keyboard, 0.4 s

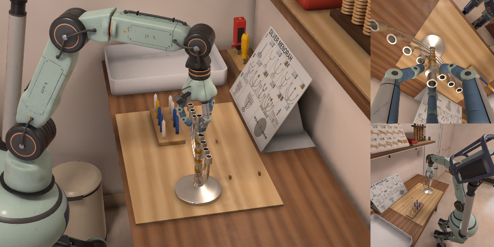R 36 944 1466, 0 100 0, -36 0 93, 38, tips 0 -27 146, 23 14 147, -23 13 147. Base. Camera 1201, 0 54 84, 100 0 0

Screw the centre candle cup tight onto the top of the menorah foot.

> r1 q41 x13 thumb 0 8 0 index -6 -4 0 middle 5 -3 0
